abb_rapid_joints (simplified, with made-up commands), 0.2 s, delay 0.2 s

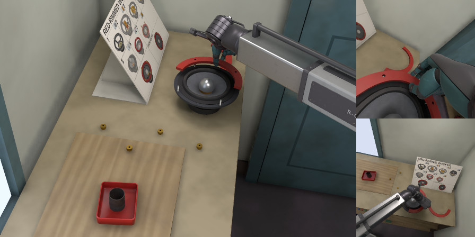R joints 27 84 197 -37 -68 78, 672 -423 123, 7 -5 -100, -7 -100 4, 17, tips 14 31 121, 24 62 123, 6 63 122, -8 29 64, -17 31 57. Torso joints 703. Base. Camera 383 818 1059, 23 -68 -70, -92 -37 7
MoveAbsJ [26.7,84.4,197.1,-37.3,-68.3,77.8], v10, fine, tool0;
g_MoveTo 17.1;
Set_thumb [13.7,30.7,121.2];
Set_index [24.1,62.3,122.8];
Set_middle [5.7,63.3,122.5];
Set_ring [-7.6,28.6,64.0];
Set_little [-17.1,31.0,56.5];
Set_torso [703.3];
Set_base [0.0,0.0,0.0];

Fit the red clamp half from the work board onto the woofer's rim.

MoveAbsJ [26.7,82.9,198.5,-37.7,-67.0,78.8], v50, fine, tool0;
g_MoveTo 2.1;
Set_thumb [16.8,48.7,115.2];
Set_index [22.1,52.1,119.8];
Set_middle [5.4,54.2,118.9];
Set_ring [-7.8,28.9,62.9];
Set_little [-16.6,31.0,57.2];
Set_base [0.1,0.0,0.0];
